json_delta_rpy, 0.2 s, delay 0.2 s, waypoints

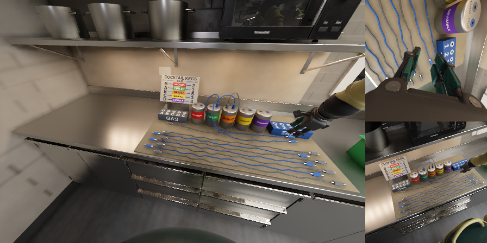R 692 -507 197, 47 -6 -88, 74 -51 43, 36. Base. Camera 137 12 603, 80 10 -60, 13 -99 0

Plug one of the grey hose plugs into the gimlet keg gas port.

{"arm": {"position": {"x": 2.1, "y": -92.8, "z": -34.5}, "rotation": {"roll": -1.3, "pitch": 14.7, "yaw": 10.0}}, "base": {"forward": 0.1, "left": 0.0, "turn_left": 0.0}}
